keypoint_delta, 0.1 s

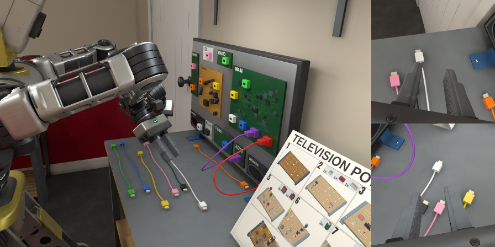R -35 393 798, 59 71 -38, -52 -2 -85, 30. L -93 402 1140, 4 71 70, 100 0 -5, 30. Base. Camera 524, 1 35 94, 100 -1 0

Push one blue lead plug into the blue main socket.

R479526521491499474478500484 L490500524479500505479500493 B500500500
